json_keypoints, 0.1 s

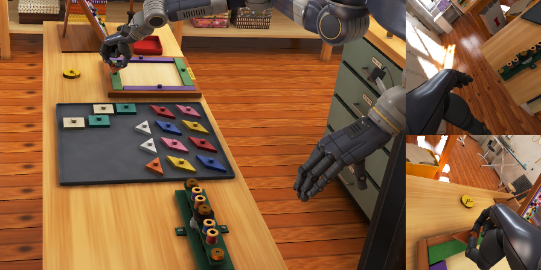R 604 -590 62, 5 -4 -100, 73 -68 6, 3, tips 17 34 106, 19 58 108, 6 45 65, -10 42 59, -21 41 53. L 335 347 251, 0 0 -100, -100 0 0, 96, tips 15 12 123, 21 -106 124, 4 -106 125, -13 -107 122, -28 -104 102. Base. Camera 812 1149 827, -25 -84 -49, -97 23 10
{"right": {"points": [598.8, -585.0, 181.4, 595.9, -582.1, 61.0, 612.5, -597.4, 62.3], "thumb": [17.5, 33.6, 106.2], "index": [18.7, 57.9, 107.6], "middle": [6.5, 44.6, 65.3], "ring": [-9.8, 41.5, 58.5], "little": [-21.4, 41.3, 52.8]}, "left": {"points": [335.3, 347.1, 371.5, 276.9, 346.8, 251.6, 392.9, 346.9, 251.3], "thumb": [15.0, 12.0, 123.1], "index": [21.1, -105.7, 124.2], "middle": [4.0, -106.2, 125.3], "ring": [-12.6, -106.9, 121.5], "little": [-28.2, -104.4, 102.2]}, "base": [0.0, 0.0, 0.000]}

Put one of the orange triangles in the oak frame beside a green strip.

{"right": {"points": [572.9, -620.6, 176.5, 570.7, -618.6, 56.1, 585.2, -632.3, 57.3], "thumb": [18.5, 36.3, 104.8], "index": [19.4, 54.0, 105.5], "middle": [6.5, 44.7, 65.3], "ring": [-10.0, 41.0, 59.2], "little": [-20.4, 40.5, 53.4]}, "left": {"points": [335.3, 347.1, 371.5, 277.1, 346.9, 251.6, 393.1, 347.0, 251.4]}, "base": [0.0, -0.1, 0.000]}
